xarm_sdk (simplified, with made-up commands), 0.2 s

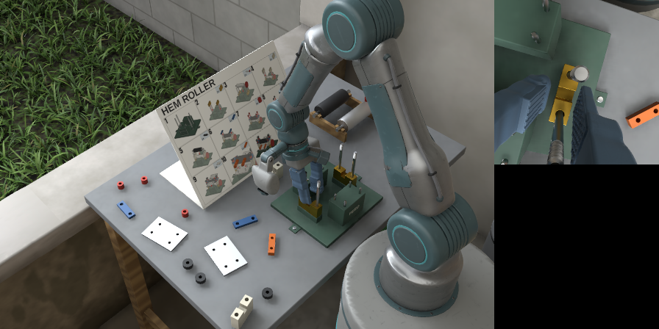R 384 -18 88, -30 -2 -95, -8 100 1, 27. Base. Camera -291 669 1189, 56 -42 -72, -62 -78 -3
arm.set_servo_cartesian([383.9, -17.5, 87.9, 179.4, -17.4, -174.9])
arm.set_gripper_position(258)
base.move(0.0, 0.0, 0.0)

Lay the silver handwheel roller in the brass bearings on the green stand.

arm.set_servo_cartesian([383.0, -18.2, 148.8, 179.1, -17.4, -174.6])
base.move(0.0, 0.1, 0.0)
